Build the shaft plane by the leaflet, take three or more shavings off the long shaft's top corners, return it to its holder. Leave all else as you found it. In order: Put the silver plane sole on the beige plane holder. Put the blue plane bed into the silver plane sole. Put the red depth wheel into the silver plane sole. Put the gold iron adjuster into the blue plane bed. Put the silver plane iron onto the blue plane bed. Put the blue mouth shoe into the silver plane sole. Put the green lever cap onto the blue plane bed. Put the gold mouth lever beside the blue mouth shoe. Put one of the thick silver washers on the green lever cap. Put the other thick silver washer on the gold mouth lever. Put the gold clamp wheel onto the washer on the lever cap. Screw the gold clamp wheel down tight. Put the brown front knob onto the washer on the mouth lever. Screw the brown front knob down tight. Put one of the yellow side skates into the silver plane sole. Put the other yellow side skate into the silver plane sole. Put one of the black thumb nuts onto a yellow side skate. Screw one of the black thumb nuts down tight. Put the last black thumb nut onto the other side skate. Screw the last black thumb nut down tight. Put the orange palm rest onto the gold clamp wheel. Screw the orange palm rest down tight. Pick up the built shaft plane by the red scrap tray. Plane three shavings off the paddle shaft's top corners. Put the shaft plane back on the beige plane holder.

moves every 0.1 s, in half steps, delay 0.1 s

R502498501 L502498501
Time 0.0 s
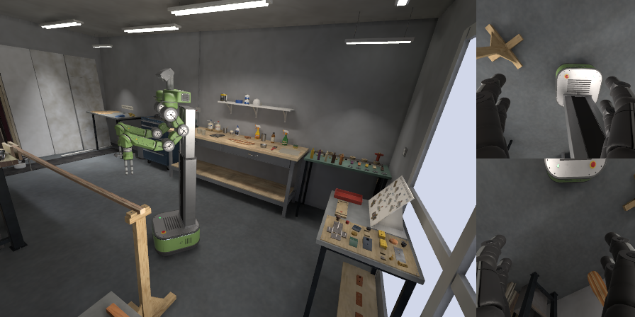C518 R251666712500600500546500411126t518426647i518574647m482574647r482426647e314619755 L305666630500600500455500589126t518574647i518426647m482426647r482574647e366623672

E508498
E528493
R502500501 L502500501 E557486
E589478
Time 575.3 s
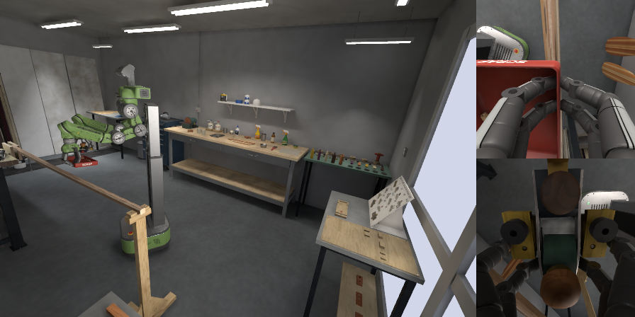C518 R181651686500600499587501549115t518439645i518570646m482534646r482473646e234612738 L231646589500600500445500417000t518510644i518498643m482500643r482512644e279607645

hold
hold
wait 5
B498503502
B495508506
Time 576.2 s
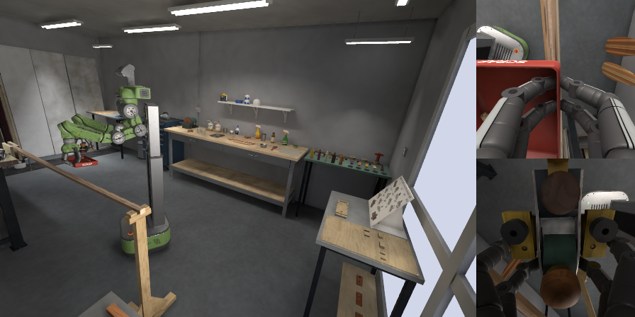C518 R181651686500600499587501550115t518439645i518570646m482534646r482473646e234612738 L231646589500600500445500416000t518510644i518498643m482500643r482512644e279607645

L507498501 B491514510
Lt501476486i499537468m499537466 B488520514
B485525517
B481529521
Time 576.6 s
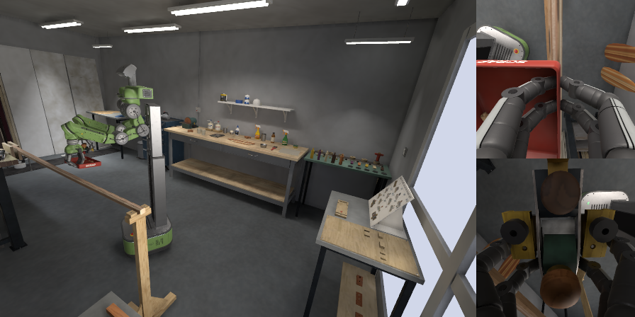C518 R188651679500600499585500552115t518439645i518570646m482534646r482473646e240612733 L242646584500600500448500415000t519510644i518498643m482500643r482512644e287607642

B478534524
B476538527
B473542530
B470546533
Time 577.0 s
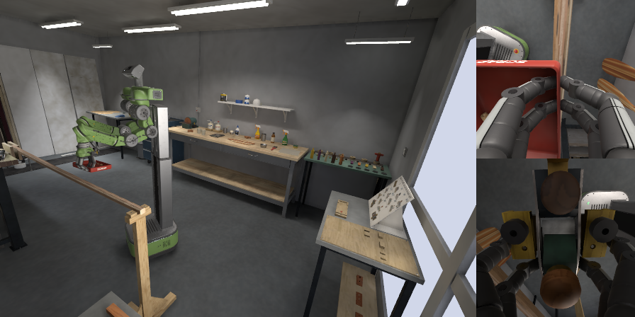C518 R208651663500600499581501559115t518439645i518570646m482534646r482473646e254612722 L269646572500600500455500411000t519510644i518498643m482500643r482512644e308607634

B468549536
B466552538
B464555540
B462557541
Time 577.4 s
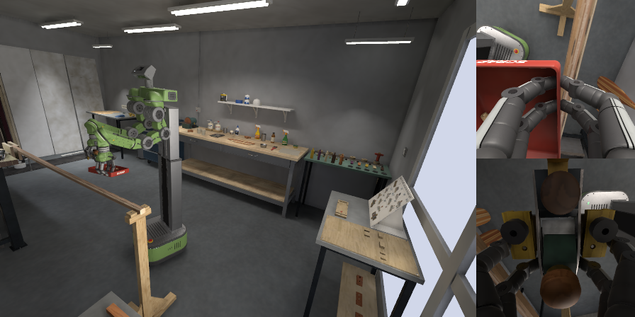C518 R239651643500600499574500568115t518439645i518570646m482534646r482473646e276612707 L310646560500600500465500406000t519510644i518498643m482500643r482512644e340607626

B461558542
B461559543
B461560543
B460560543
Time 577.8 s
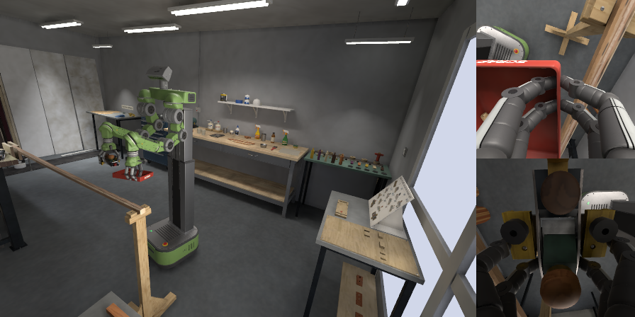C518 R277651624500600499564501577115t518439645i518570646m482534646r482473646e306612693 L359646550500600500477500403000t519510644i518498643m482500643r482512644e379607620

B460560543
B461559543
B462558542
B463556541
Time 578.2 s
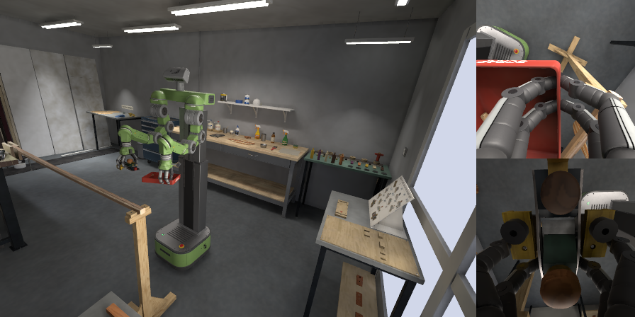C518 R318651610500600500554501584115t518439645i518570646m482534646r482473646e337612682 L409646548500600500490500400000t519510644i518498643m482500643r482512644e420607620

B465554539
B467551537
B468548535
B470544532
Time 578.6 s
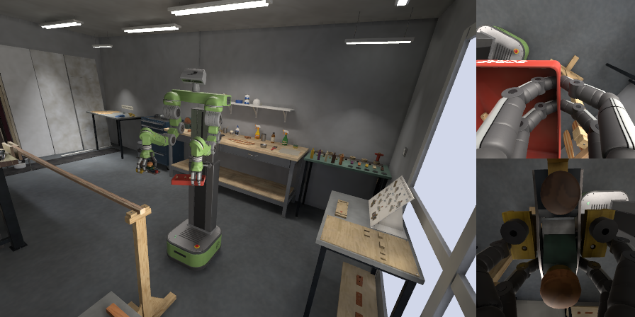C518 R356651602500600499543501590115t518439645i518570646m482534646r482473646e367612676 L453646551500600500502500400000t519510644i518498643m482500643r482512644e457607624

B474541529
B477537527
B479533524
B482528520
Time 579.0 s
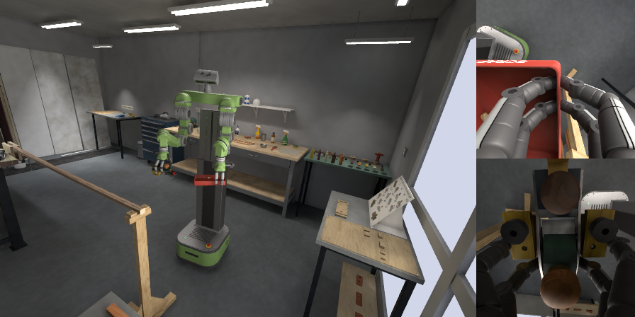C518 R385650600500600499535501594115t518439645i518570646m482534646r482473646e390612673 L486646557500600500511500401000t519510644i518498643m482500643r482512644e484607630

B486523516
B489518513
B492512509
B495507505
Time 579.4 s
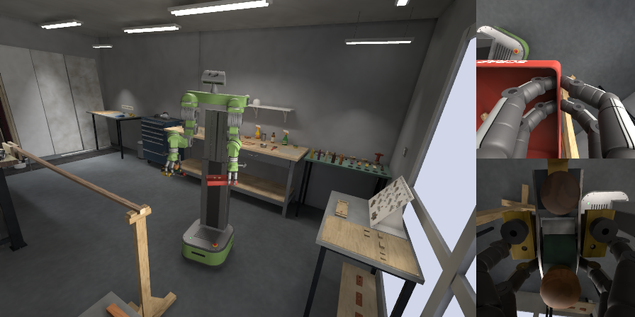C518 R400651599500600499531501595115t518439645i518570646m482534646r482473646e404612673 L503646561500600500516500401000t519510644i518498643m482500643r482512644e500607635

hold
B501501501
B502501501
B503502503
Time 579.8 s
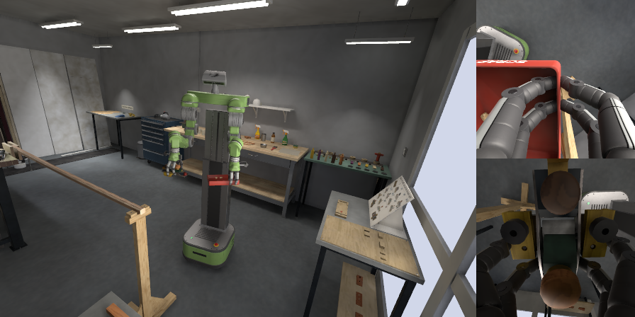C518 R402651599500600499530501595115t518439645i518570646m482534646r482473646e406612673 L505646562500600500516500401000t519510644i518498643m482500643r482512644e502607636

B503502504
B504503505
B505504506
B506505507
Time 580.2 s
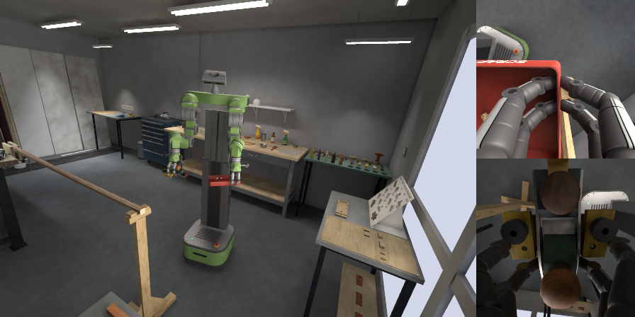C518 R404651596500600499529501596115t518439645i518570646m482534646r482473646e407612671 L507646561500600500518500402000t519510644i518498643m482500643r482512644e503607635

B506505508
B507505509
B507505510
B508506510
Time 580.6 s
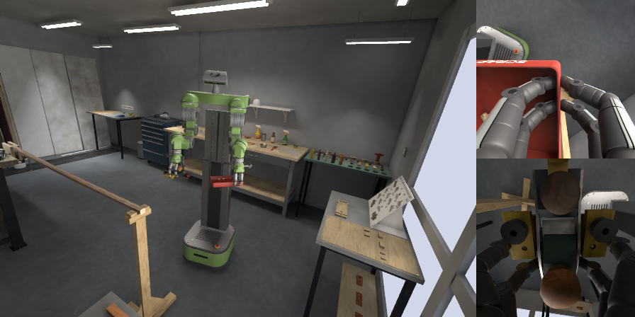C518 R407651591500600499526501596115t518439645i518570646m482534646r482473646e409612666 L512646558500600500520500402000t519510644i518498643m482500643r482512644e506607632

B508506510
B508506510
B508506510
B508506510
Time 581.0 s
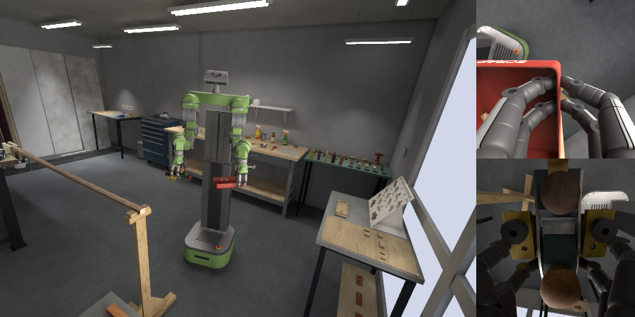C518 R412651586500600499523501597115t518439645i518570646m482534646r482473646e411612661 L518646556500600500523500403000t519510644i518498643m482500643r482512644e509607630

B508506511
B508506511
B508506510
B508506509
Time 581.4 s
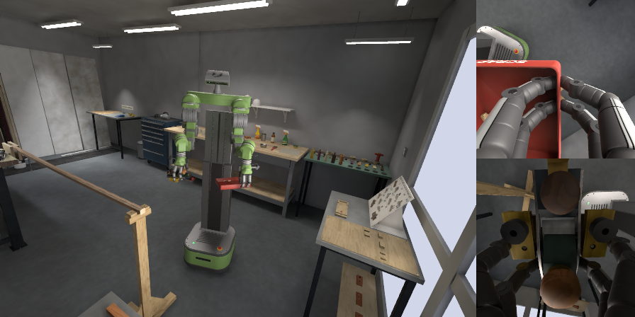C518 R417651580500600499520501598115t518439645i518570646m482534646r482473646e414612655 L524646554500600500526500404000t519510644i518498643m482500643r482512644e513607627

B507506509
B507505509
B506504508
B505504506
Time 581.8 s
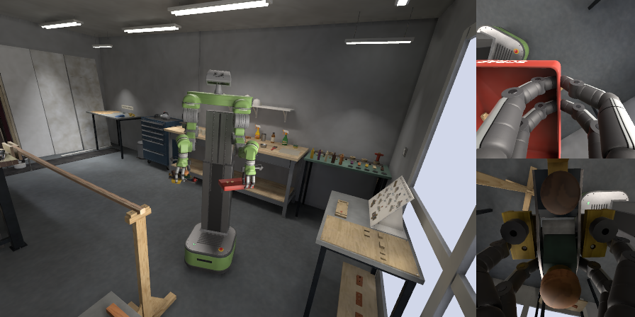C518 R422651575500600499517501598115t518439645i518570646m482534646r482473646e416612650 L529646552500600500529500404000t519510644i518498643m482500643r482512644e516607625

B505504505
B504503505
B503502504
B502502503
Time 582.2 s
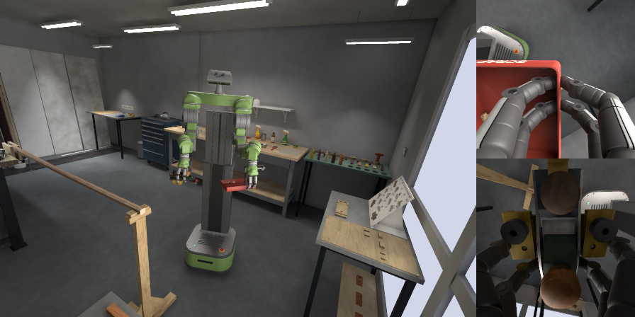C518 R425651572500600499516501599115t518439645i518570646m482534646r482473646e418612646 L532646551500600500531500405000t519510644i518498643m482500643r482512644e518607624

hold
B501501501
B504502504
B508506511
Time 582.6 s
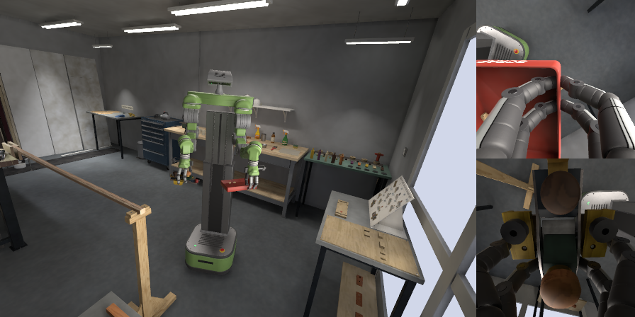C518 R426651571500600499515501599115t518439645i518570646m482534646r482473646e418612645 L533646550500600500531500405000t519510644i518498643m482500643r482512644e519607623

B513510518
B519515524
B525519530
Lt499476487 B529523536
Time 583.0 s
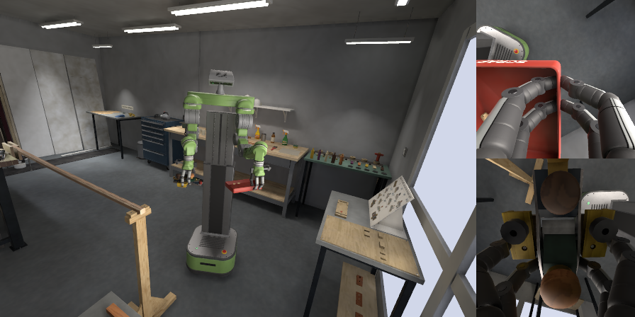C518 R435650562501600499509501600115t518439645i518570646m482534646r482473646e423612637 L544645548500600499537499407000t519510644i518498643m482500643r482512644e525607619

B533526543
B536530548
B540533552
B543536556
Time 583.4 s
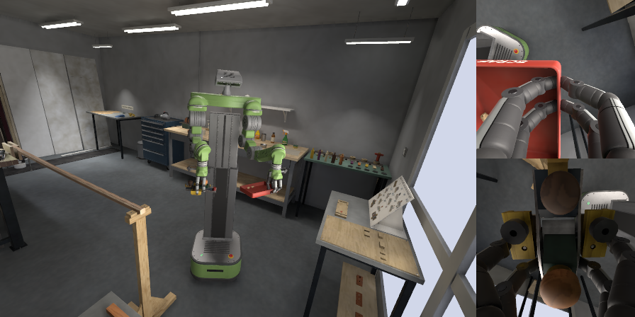C518 R461651541501600499496501600115t518439645i518570646m482534646r482473646e438612616 L571646542500600500549500413000t518510644i518498643m482500643r482512644e541607612

B546538561
B548541564
B551543567
B552545570
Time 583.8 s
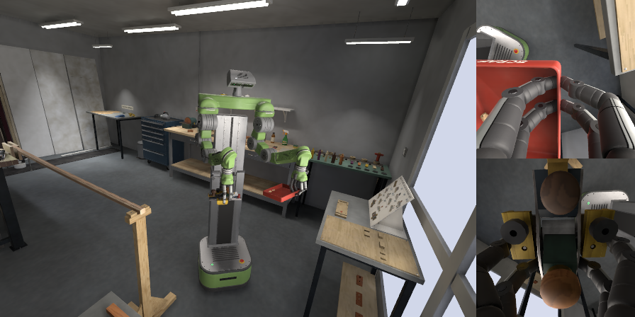C518 R501651520501600500477501597115t518439645i518570646m482534646r482473646e464612589 L609646541500600500565500424000t518510644i518498643m482500643r482512644e566607604

B554546572
B554546572
B554547572
B554547573
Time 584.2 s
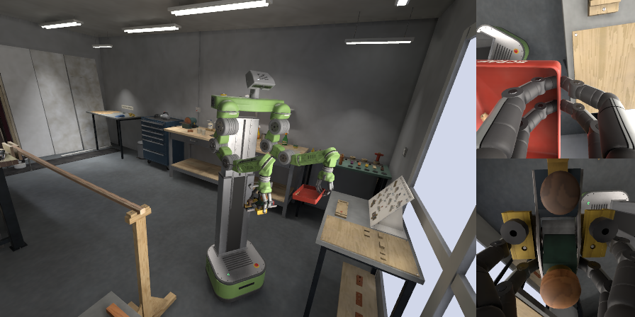C518 R553651505500600500456500590115t518439645i518570646m482534646r482473646e500612565 L653646549500600500580500440000t518510644i518498643m482500643r482512644e596607602

B554546572
B553545570
B552544568
B550542566
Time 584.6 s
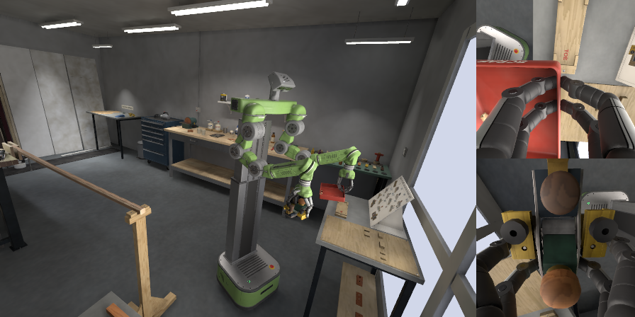C518 R605651502501600500438500578115t518439645i518570646m482534646r482473646e541612549 L693646567500600500591500459000t518510644i518498643m482500643r482512644e627607606

B547540563
B544537559
B541534554
B538531549
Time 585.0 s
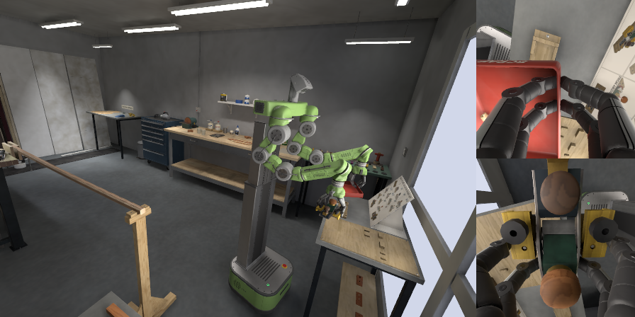C518 R650651509500600500424500565115t518439645i518570646m482534646r482473646e579612542 L725646590500600500597500476000t518510644i518498643m482500643r482512644e652607615

B534528544
B531524540
B526520534
B521516527
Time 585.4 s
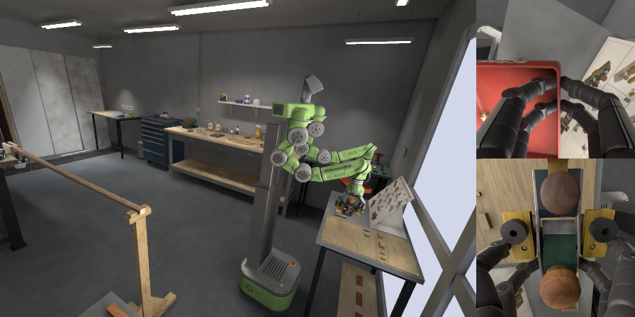C518 R681651519500600500416500554115t518439645i518570646m482534646r482473646e607612542 L744646608500600500599500489000t518510644i518498643m482500643r482512644e670607624

B516512520
B511508514
B506505507
hold
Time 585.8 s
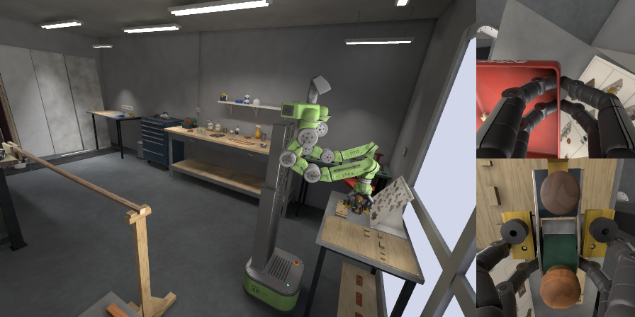C518 R693651524500600500413500550115t518439645i518570646m482534646r482473646e620612544 L751646617500600500600500495000t518510644i518498643m482500643r482512644e677607630

hold
hold
hold
hold
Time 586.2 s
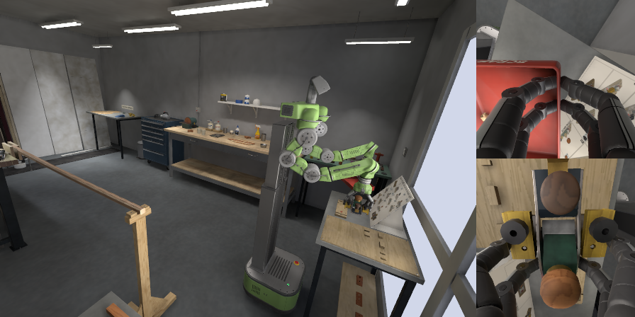C518 R692651524501600500413501550115t518439645i518570646m482534646r482473646e621612544 L750646617500600500600500495000t518510644i518498643m482500643r482512644e678607630

hold
hold
hold
hold
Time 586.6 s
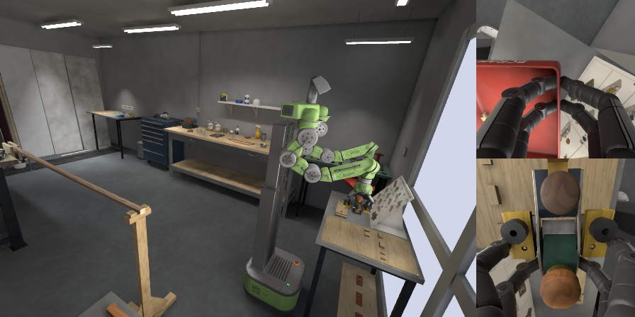C518 R693651524501600500413500550115t518439645i518570646m482534646r482473646e621612544 L751646617500600500600500495000t518510644i518498643m482500643r482512644e678607630

R494498502
R496498501
hold
R499488504 L497498503
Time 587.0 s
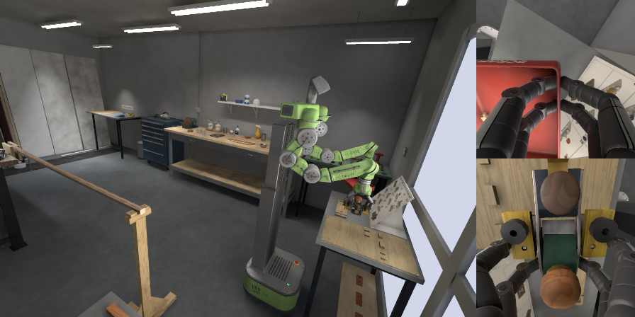C518 R693652524501600500413501550115t518439645i518570646m482534646r482473646e621613544 L751646617500600500600500495000t518510644i518498643m482500643r482512644e678607630

R502492520 L493500511500492500500
R506494540 L488502521500482500500
R510494558e507494508 L482506531498474501500t500475486i500537469
R513496569e510490512 L480508538498468501500
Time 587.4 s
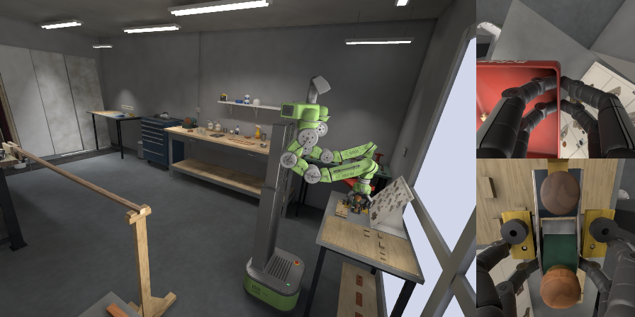C518 R694653529501600500413501550115t518439645i518570646m482534646r482473646e621613544 L750647619500600500600500504000t518510644i518498643m482500643r482512644e677608631

R515498575 L479508540501466502500
R516500577502498499500 L481508540501466502500
R516500579 L482510537498466501500
R516498577 L480510538498466501500e482506508
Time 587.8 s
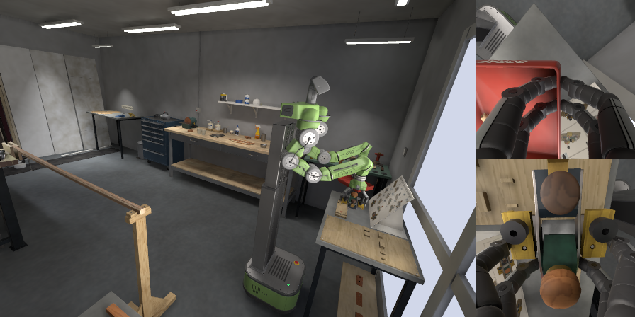C518 R698655546501600500413500549115t518439645i518570646m482534646r482473646e623614547 L746649628500600500595500530000t518510644i518498643m482500643r482512644e673611633

R516498577 L478508538500466500500e482500508
R516498577 L478508538501466502500
R516498577503500501500 L478508536501466502500
R518498576e523494512 L480508538500466500500e485504505
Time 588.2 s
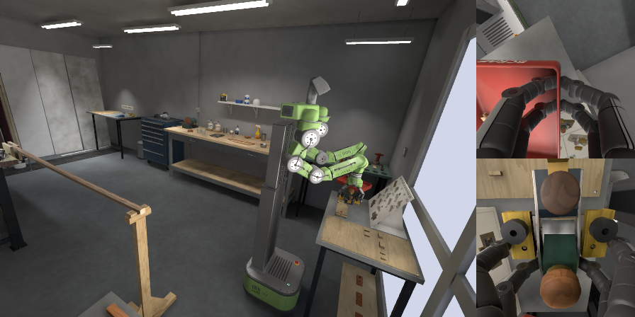C518 R703657563500600500413500549115t518439645i518570646m482534646r482473646e628616551 L742652636500600500584500554000t518510644i518498643m482500643r482512644e669613634

R516508570e514488512 L480510538500466500500e485504505
R513516563e512486511 L480510536500466500500e487508504
R509524548502498499500e511488509 L479514534500466500500e487510504
R504530532e504492507 L480522531500468500500e486510502
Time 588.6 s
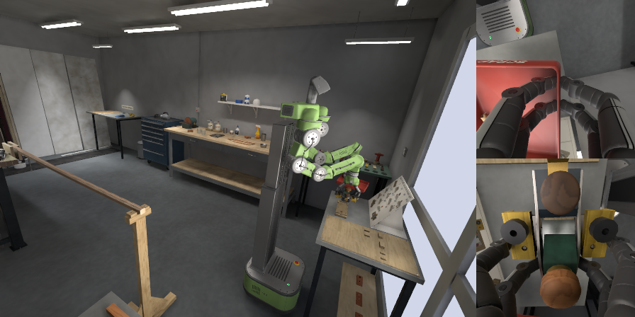C518 R707662578500600501413499549115t518439645i518570646m482534646r482473646e633615556 L739655645500600500567500574000t518510644i518498643m482500643r482512644e665614636

R502536518e503492503 L484540524500476500500e488520502
R501540510e503490501 L488558514500486500500e490532501
R499538503 L494564506
R497534499 L496560501
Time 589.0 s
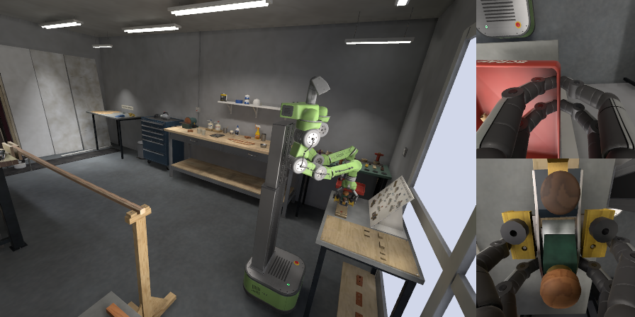C518 R707673582500600502412499548115t518439645i518570646m482534646r482473646e634614558 L736666650499600500555500583000t518510644i518498643m482500643r482512644e662619636

R499530496 L496552501
R497524497 L496542499
R496510499 L496522499
hold
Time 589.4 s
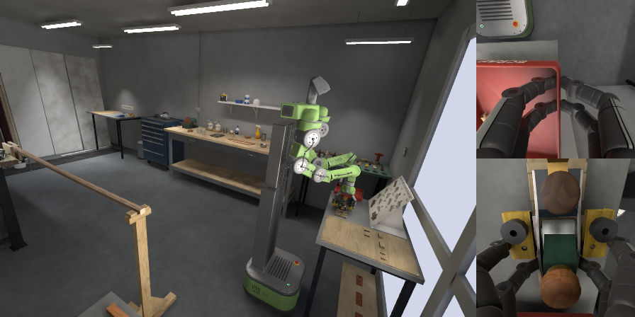C518 R708682582500600502413499548115t518439645i518570646m482534646r482473646e634617557 L737677650499600500555500583000t518510644i518498643m482500643r482512644e661624636

hold
hold
L497496499497498499500
hold
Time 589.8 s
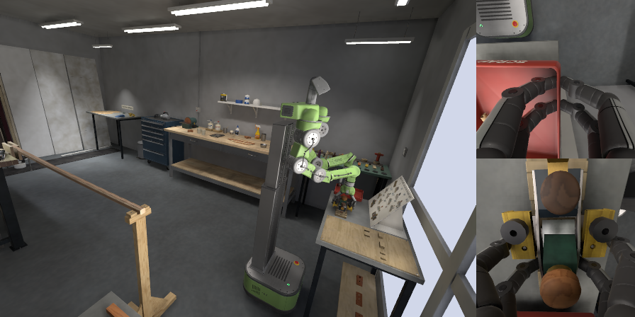C518 R708682582500600502412499548115t518439645i518570646m482534646r482473646e633617557 L736677650500600500555500583000t518510644i518498643m482500643r482512644e661625636

hold
hold
hold
hold
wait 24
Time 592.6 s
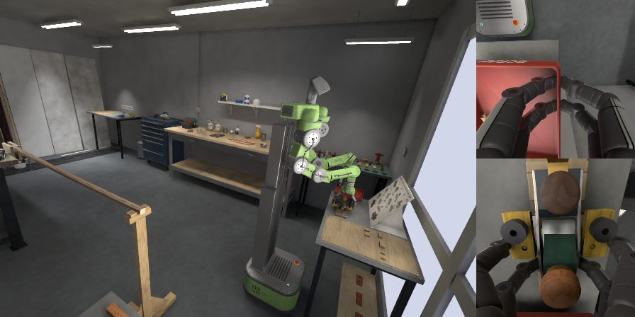C518 R708682582500600502412499548115t518439645i518570646m482534646r482473646e633617557 L737677649500600500555500584000t518510644i518498643m482500643r482512644e661625636

hold
hold
hold
hold
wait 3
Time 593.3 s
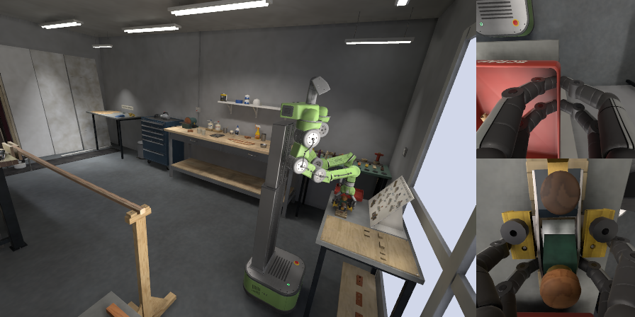C518 R708682582500600502412499548115t518439645i518570646m482534646r482473646e633617557 L737677649500600500555500584000t518510644i518498643m482500643r482512644e661625636

hold
hold
hold
hold
hold
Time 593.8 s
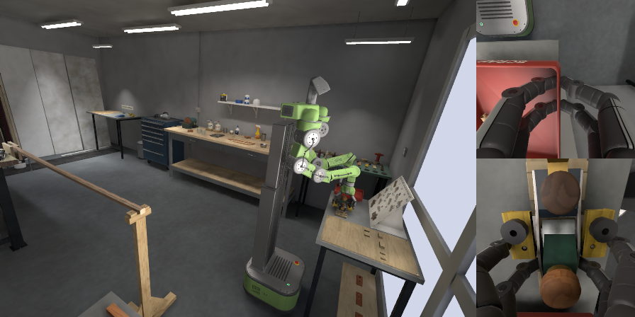C518 R708682582500600502412499548115t518439645i518570646m482534646r482473646e633617557 L737677649500600500555500584000t518510644i518498643m482500643r482512644e661625636

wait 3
R497492499500502500500 L496506499
R497498499 L496516499
R497500499 L497520497
R497498499 L497520497
